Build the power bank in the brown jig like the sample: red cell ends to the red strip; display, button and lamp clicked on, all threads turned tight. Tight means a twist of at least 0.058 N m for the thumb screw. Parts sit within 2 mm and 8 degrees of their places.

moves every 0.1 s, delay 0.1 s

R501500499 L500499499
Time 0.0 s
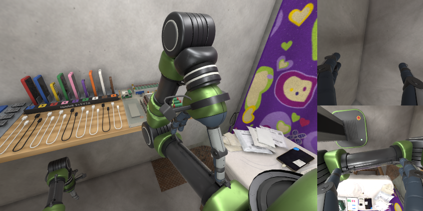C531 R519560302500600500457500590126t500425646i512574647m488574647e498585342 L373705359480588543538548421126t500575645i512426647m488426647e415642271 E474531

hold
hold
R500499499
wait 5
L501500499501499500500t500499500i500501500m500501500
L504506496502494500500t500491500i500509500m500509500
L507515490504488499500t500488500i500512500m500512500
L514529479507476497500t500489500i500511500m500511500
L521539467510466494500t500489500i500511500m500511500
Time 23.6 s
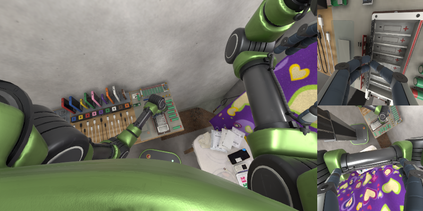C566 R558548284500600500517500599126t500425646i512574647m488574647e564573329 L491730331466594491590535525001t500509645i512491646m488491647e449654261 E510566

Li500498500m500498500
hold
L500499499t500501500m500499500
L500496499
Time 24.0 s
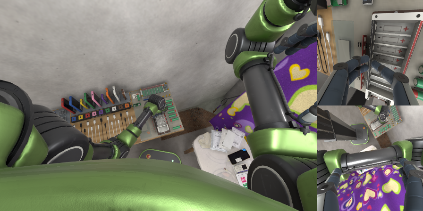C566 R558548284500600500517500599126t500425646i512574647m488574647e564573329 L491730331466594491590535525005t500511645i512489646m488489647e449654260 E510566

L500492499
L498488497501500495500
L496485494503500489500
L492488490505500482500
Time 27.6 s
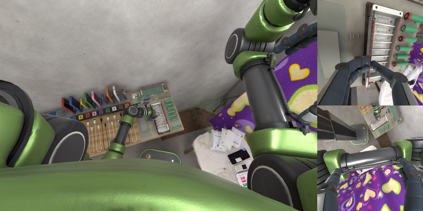C566 R558548284500600500517500599126t500425646i512574647m488574647e564573329 L493724328525597507593474526000t500508644i512493646m488493646e441653239 E510566

L541498526497500510500
L528500517498500507500
L514501507
hold
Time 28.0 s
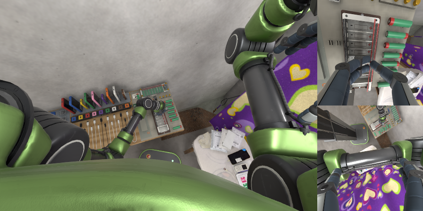C566 R558548284500600500517500599126t500425646i512574647m488574647e564573328 L504724335515599504595485527000t500508644i512493646m488493646e443654251 E510566

hold
hold
hold
L500500500
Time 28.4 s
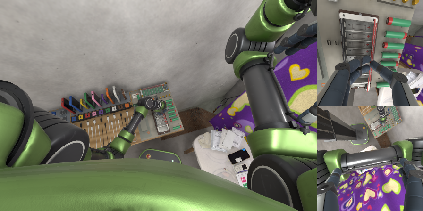C566 R558548284500600500517500599126t500425646i512574647m488574647e564573329 L504724336515599504595484527000t500508644i512493646m488493646e444654252 E510566

hold
hold
L500502499502499504500
L501505499503499506500
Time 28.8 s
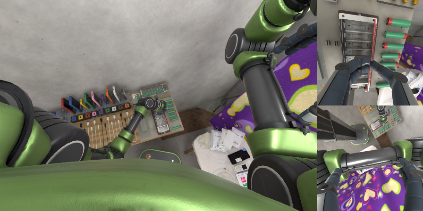C566 R558548284500600500517500599126t500425646i512574647m488574647e564573328 L504725335514599504595485527000t500508644i512493646m488493646e443654251 E510566

L501506499503499506500
L501505499
L500504498
L500503497
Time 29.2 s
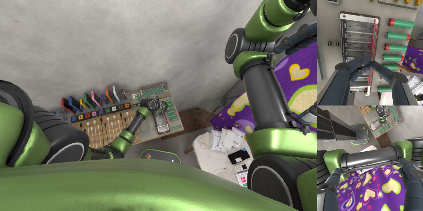C566 R558548284500600500517500599126t500425646i512574647m488574647e564573329 L504727336509599507596489528000t500508644i512493646m488493646e443654252 E510566

L500502497
L500501498499501500500
L501502500497501499500
L502502502496500499500
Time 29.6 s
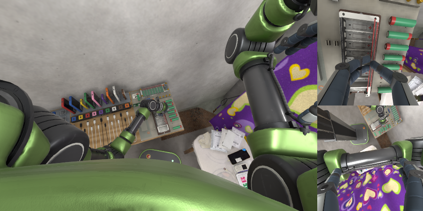C566 R558548284500600500517500599126t500425646i512574647m488574647e564573329 L505728335509599506596490527000t500508644i512493646m488493646e444654252 E510566

L503502502
L504502502
L503502501
L502502501
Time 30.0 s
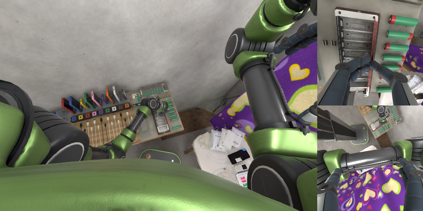C566 R558548284500600500517500599126t500425646i512574647m488574647e564573329 L506729336510599503596490528000t500508644i512493646m488493646e445654255 E510566

L501503500
L500503500
L500503500
L500503500
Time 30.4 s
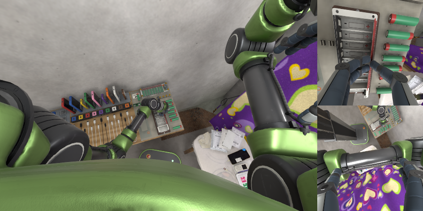C566 R558548284500600500517500599126t500425646i512574647m488574647e564573329 L506730336510599503596490528000t500508644i512493646m488493646e445654255 E510566

hold
hold
L499500500
hold
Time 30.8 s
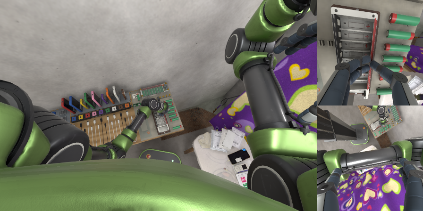C566 R558548284500600500517500599126t500425646i512574647m488574647e564573329 L506730336510599503596490528000t500508644i512493646m488493646e445654255 E510566

hold
L500500499
hold
hold
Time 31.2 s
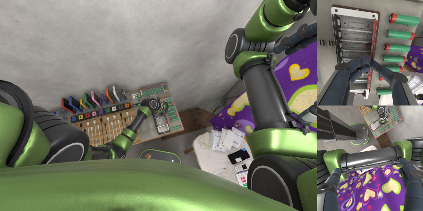C566 R558548284500600500517500599126t500425646i512574647m488574647e564573329 L506730336510599503596490528000t500508644i512493646m488493646e445654255 E510566

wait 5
Lt500497499i500504499m500504498
Lt500499500i500501500m500501500
Lt500501500i500499500m500499500
Lt500502500i500498500m500498500
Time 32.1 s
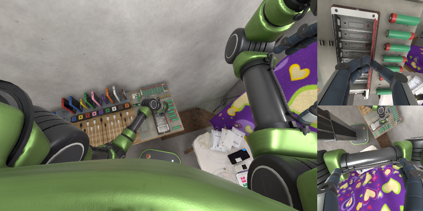C566 R558548284500600500517500599126t500425646i512574647m488574647e564573329 L506730336510599503596490528000t500509645i512493646m488492647e445654255 E510566

hold
hold
L500498499t500501500m500499500
L499494500
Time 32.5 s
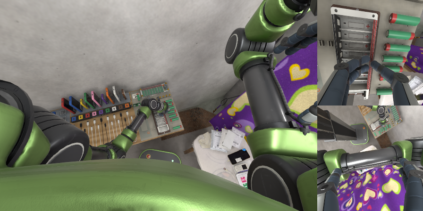C566 R558548284500600500517500599126t500425646i512574647m488574647e564573329 L506730336510599503596490528002t500510644i512491646m488491647e445654255 E510566

L496489502500503500500
L490485508502512501500i500498500m500498500
L482485515505523503500t500501501
L473489525508536506500
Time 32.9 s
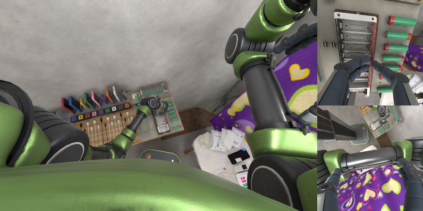C566 R558548284500600500517500599126t500425646i512574647m488574647e564573329 L504727337509599504597490520004t500511645i512490646m488490647e445654256 E510566

L466494532510547509500t500501501i500499500
L462498537510553511500t500501500
L461499538510555513500
L461499538509556514500
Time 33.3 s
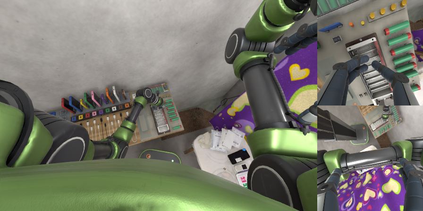C566 R558548284500600500517500599126t500425646i512574647m488574647e564573329 L491725350502599513591503460006t500512645i512489646m488489647e449653268 E510566

L461499538507555515500
L462500536506554516500
L466501533505549516500
L474503525503537513500
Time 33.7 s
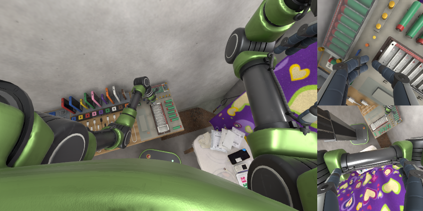C566 R558548283500600500517500599126t500425646i512574647m488574647e564573328 L479725361497598521555519418007t500513645i512489646m488489647e452649283 E510566

L483504516502524510500
L491503507501512505500
hold
hold
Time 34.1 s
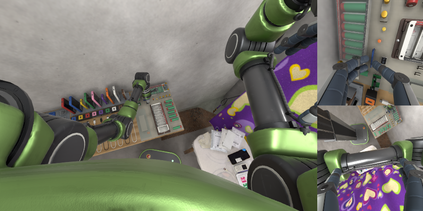C566 R558548283500600500517500599126t500425646i512574647m488574647e564573328 L473727367494597524527525407007t500513645i512489646m488489647e453648287 E510566

hold
hold
hold
L500504499
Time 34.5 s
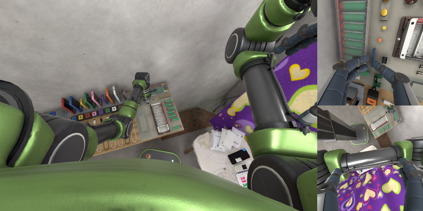C566 R558548283500600500517500599126t500425646i512574647m488574647e564573328 L473727367493597525527526407007t500513645i512489646m488489647e453648288 E510566

L500510499500500501500
L500516499
L500518499
L499515499
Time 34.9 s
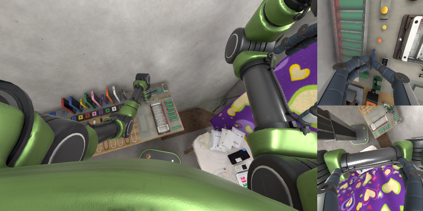C566 R558548283500600500517500599126t500425646i512574647m488574647e564573328 L473731367493597525527526407007t500513645i512489646m488489647e453647289 E510566

L499510499
hold
L500501499
hold
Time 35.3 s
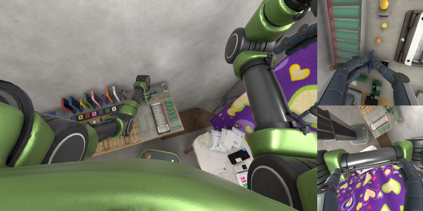C566 R558548283500600500517500599126t500425646i512574647m488574647e564573328 L473734367492597525527526407006t500513645i512489646m488489646e453647290 E510566

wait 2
Lt500496500i500503500m500503500
L499499499i500504500m500504500
L499494499t500495500i500504500m500504500
L499487498t500501500i500504500m500505500
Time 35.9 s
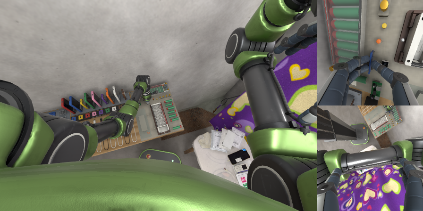C566 R558548283500600500517500599126t500425646i512574647m488574647e564573328 L473734367493597525527526407001t500510646i512491646m488491647e453647290 E510566

L503480493t500498499i500501499m500501499
L508476484t500494497i500503498m500503498
L517480466498500501500t500490496i500504498m500504498
L526486450497500502500i500505498m500505498
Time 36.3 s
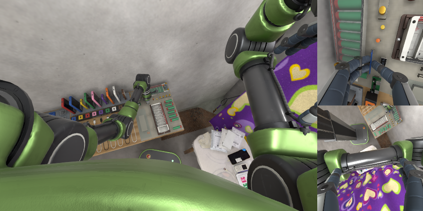C566 R558548283500600500517500599126t500425646i512574647m488574647e564573328 L476727363492597524527526407000t500509645i512492646m488492646e453649284 E510566

L533492438495500503500
L536495432495500503500i500506498m500506498
L537496430495500503500
L537497429495500503500
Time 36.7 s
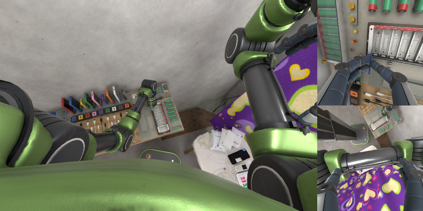C566 R558548283500600500517500599126t500425646i512574647m488574647e564573329 L486725344489597520526522406000t500508645i512492646m488492646e452653270 E510566

L537498430495500503500
L537498431495500503500
L536499432495500502500
L534499436495499502500
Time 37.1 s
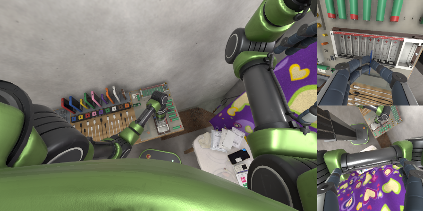C566 R558548284500600500517500599126t500425646i512574647m488574647e564573329 L498724321485598515525518405000t500508645i512493646m488493646e450654260 E510566

L526501450495499501500
L518503466
L509503482498500500500
L504502492
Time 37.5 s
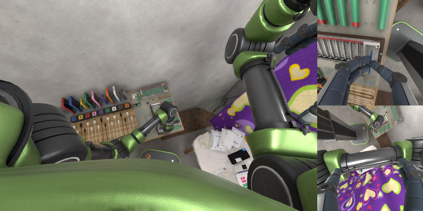C566 R558548284500600500517500599126t500425646i512574647m488574647e564573329 L507724304483598510525514404000t500508645i512493646m488493646e449654258 E510566

hold
hold
hold
L500500500498500500500
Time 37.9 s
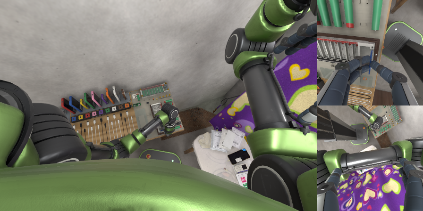C566 R558548284500600500517500599126t500425646i512574647m488574647e564573329 L507725304483598510525514404000t500508645i512493646m488493646e449654258 E510566

L500501500497499501500
L500502501497499501500
L500503500497499501500
hold
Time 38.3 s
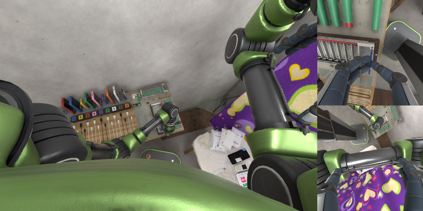C566 R558548284500600500517500599126t500425646i512574647m488574647e564573329 L507725304482598506526511404000t500508645i512493646m488493646e450654260 E510566

hold
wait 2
L499500500
L499500500501499500500
L499501500
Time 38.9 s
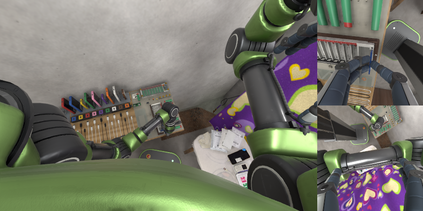C566 R558548284500600500517500599126t500425646i512574647m488574647e564573329 L507726304482598506526510404000t500508645i512493646m488493646e451654260 E510566

L499502499
hold
L500502499
hold
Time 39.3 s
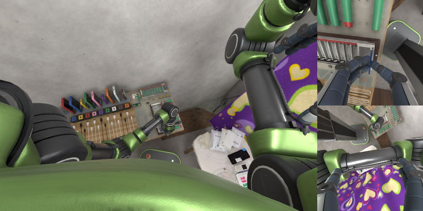C566 R558548284500600500517500599126t500425646i512574647m488574647e564573329 L507727304482598506527511404000t500508645i512493646m488492646e450654260 E510566

L501502500
L501501500
L501501500500500498500
L500500499501500496500
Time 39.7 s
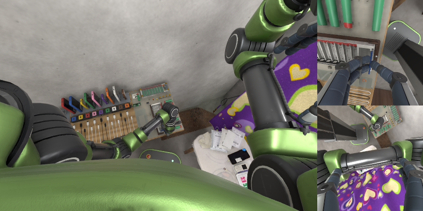C566 R558548284500600500517500599126t500425646i512574647m488574647e564573329 L508727304482598506527511404000t500508645i512493646m488492646e451654260 E510566

L499500499502500494500
L499501499502499494500
L499501498502499494500
L499501499502500495500
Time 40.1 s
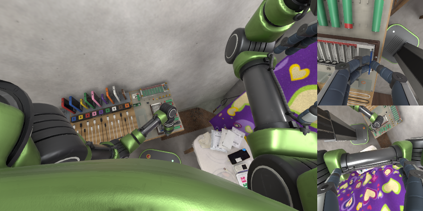C566 R558548284500600500517500599126t500425646i512574647m488574647e564573329 L508727304489599508529511405000t500508645i512493646m488493646e448654258 E510566

L499501499502502495500
L499502499501501496500
L499502499501499497500
L500502499501499498500
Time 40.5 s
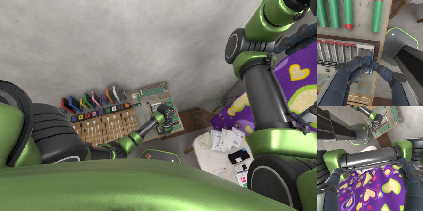C566 R558548284500600500517500599126t500425646i512574647m488574647e564573329 L507728304493599509528511405000t500508645i512493646m488493646e446654256 E510566

L499502499501500498500
hold
hold
hold
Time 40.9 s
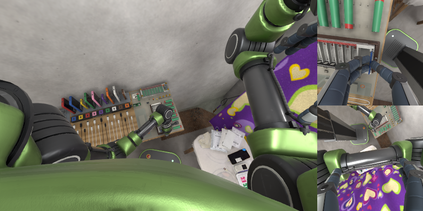C566 R558548284500600500517500599126t500425646i512574647m488574647e564573329 L507729304495599510528511405000t500508645i512493646m488492646e445654255 E510566

L500502499
L500505498499501500500
L500506498
L500507498
L500506499t500494497i500506497m500507497
